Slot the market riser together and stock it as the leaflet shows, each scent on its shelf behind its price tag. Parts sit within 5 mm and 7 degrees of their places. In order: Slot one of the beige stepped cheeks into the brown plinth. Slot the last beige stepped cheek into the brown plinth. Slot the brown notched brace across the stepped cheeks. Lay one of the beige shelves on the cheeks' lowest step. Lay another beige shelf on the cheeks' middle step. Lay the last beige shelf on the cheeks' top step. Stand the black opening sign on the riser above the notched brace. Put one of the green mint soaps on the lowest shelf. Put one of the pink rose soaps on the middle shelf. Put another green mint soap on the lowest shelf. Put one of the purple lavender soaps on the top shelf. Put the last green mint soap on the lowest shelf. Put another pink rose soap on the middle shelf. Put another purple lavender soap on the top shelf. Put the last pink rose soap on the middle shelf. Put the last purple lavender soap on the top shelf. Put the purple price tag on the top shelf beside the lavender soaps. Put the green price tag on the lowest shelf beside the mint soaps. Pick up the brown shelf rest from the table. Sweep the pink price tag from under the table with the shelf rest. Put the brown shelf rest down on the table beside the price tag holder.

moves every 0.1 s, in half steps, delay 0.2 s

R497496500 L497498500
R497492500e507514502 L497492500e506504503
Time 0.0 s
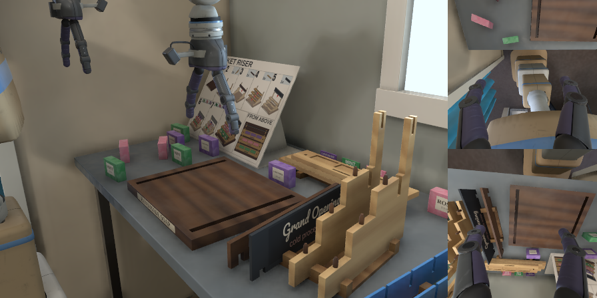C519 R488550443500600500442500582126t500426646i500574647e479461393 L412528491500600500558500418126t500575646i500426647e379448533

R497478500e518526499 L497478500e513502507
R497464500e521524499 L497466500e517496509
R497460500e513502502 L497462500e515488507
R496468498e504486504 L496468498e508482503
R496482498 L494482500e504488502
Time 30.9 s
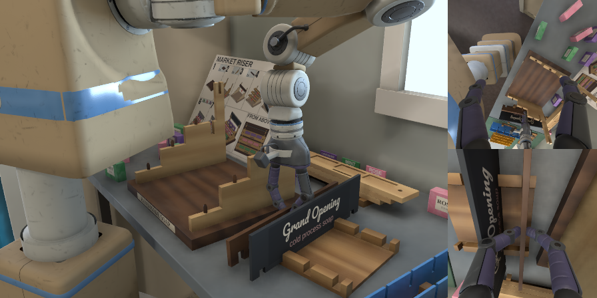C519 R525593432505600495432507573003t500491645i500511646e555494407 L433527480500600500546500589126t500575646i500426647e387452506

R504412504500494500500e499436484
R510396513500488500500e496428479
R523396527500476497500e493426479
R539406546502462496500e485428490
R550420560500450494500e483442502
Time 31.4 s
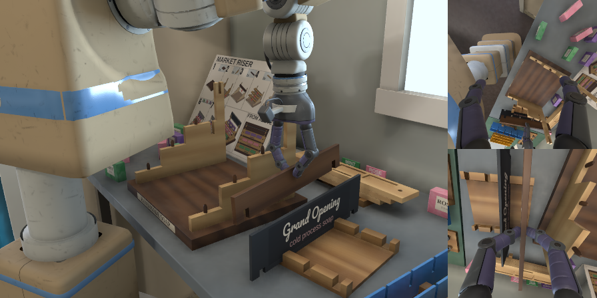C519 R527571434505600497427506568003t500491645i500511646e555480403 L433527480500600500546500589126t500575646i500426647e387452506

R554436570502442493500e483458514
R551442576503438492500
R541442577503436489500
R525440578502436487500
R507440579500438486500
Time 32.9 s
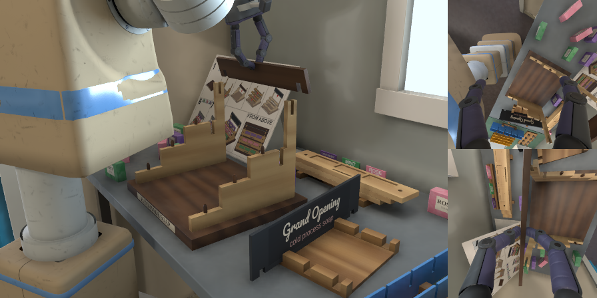C519 R510531486522597513417526450003t500491645i500511646e520445430 L433527480500600500546500589126t500575646i500426647e388452506

R487584501
R499588499t500516492i500472485
R500572497
R499554496
R499532496
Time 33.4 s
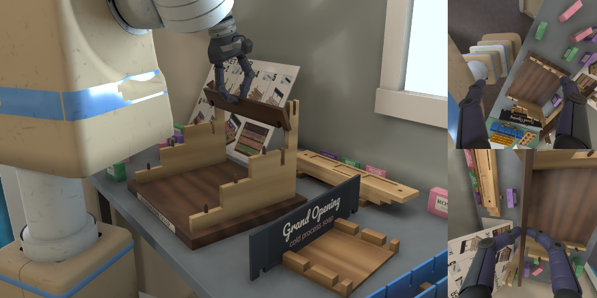C519 R504552488522597513418525449003t500492645i500511646e517456441 L433527481500600500546500589126t500575646i500426647e387452506

R497512497
hold
hold
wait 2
R500496497
R502496496
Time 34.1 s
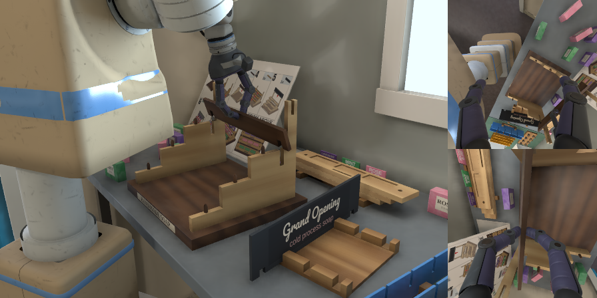C519 R503559488521597514418525449003t500491645i500511646e518461444 L433527480500600500546500589126t500575646i500426647e387452506

hold
hold
hold
R499494499496498501500
R499492499491498505500
R499492499489500508500
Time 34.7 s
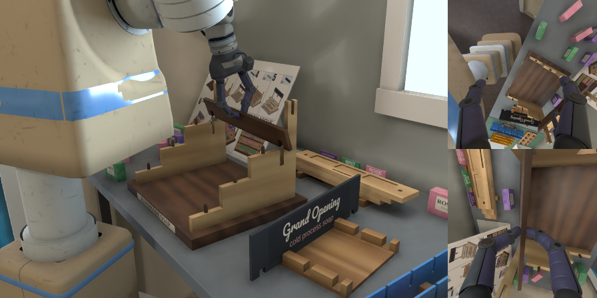C519 R504559488521597514418525449003t500491645i500511646e518461444 L433527480500600500546500589126t500575646i500426647e387452506

R499494499490500507500
R499496499496498504500
R499496499
hold
hold
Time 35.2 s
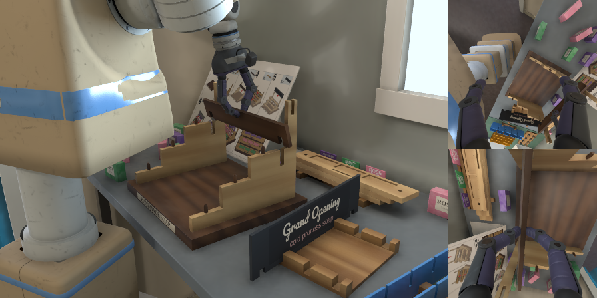C519 R504558488516598506417517446003t500491645i500511646e518461444 L433527481500600500546500589126t500575646i500426647e387452506

R501500499499500499500
R503504500
R500506500
R500504500
R499504499
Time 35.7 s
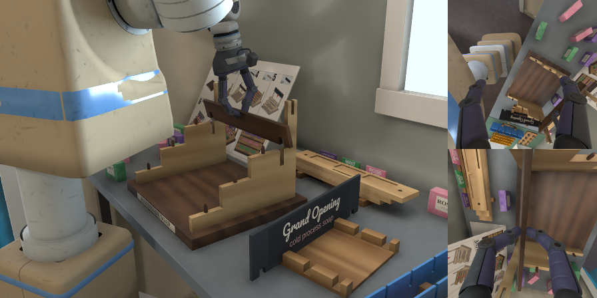C519 R504559488516599505418517446003t500491645i500511646e518462444 L433527480500600500546500589126t500575646i500426647e387452506

R499504499
R499504499
R499504499
hold
hold
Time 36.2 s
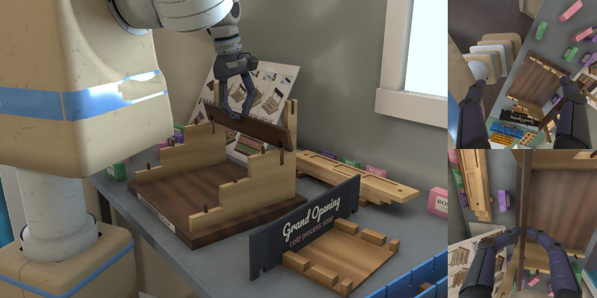C519 R504561488516598506418517446003t500491645i500511646e518463445 L433527480500600500546500589126t500575646i500426647e387452506

hold
R497506497
R497514497
R499514499
R499510499
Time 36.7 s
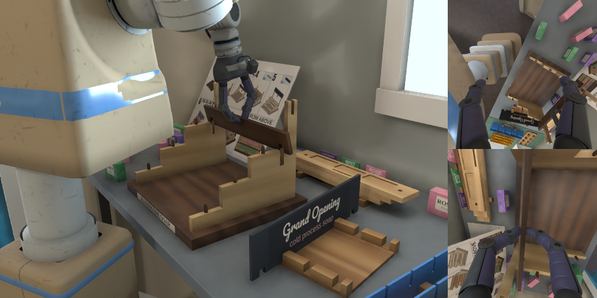C519 R504563488516599505418517446003t500491645i500511646e518464445 L433527480500600500546500589126t500575646i500426647e387452506

R493506493
R489502491
R493502496497500506500
R500504500494500511500
R504510502491500514500
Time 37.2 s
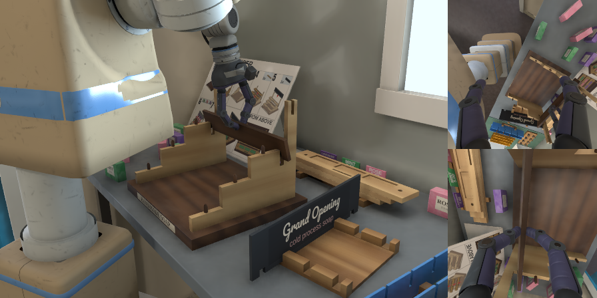C519 R503565487516599505418516446003t500491645i500511646e518466446 L433527480500600500546500589126t500575646i500426647e387452506

R506514500490500515500
R506516500490500515500
R503516500493500513500
R503518500494500511500
R500516500496500510500
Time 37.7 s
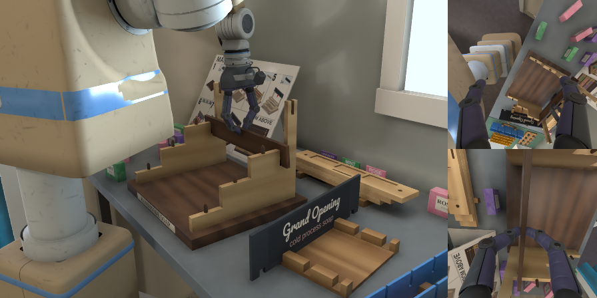C519 R505570488503600497416500445003t500491645i500511646e521471446 L433527480500600500546500589126t500575646i500426647e387452506

R500514500496500507500
R501510499
R499506499499500501500
hold
hold
